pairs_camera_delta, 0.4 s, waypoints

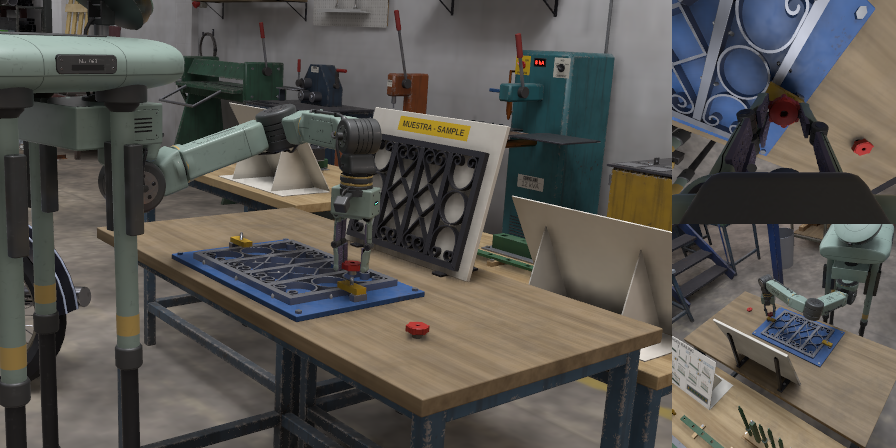R 33 72 1673, -4 97 22, 92 12 -37, 37. Base. Camera 1359, 4 -98 -22

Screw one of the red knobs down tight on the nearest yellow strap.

position x=+0 y=+7 z=+2 grip=-9 | base forward=+0 left=+0 turn_left=+0.0
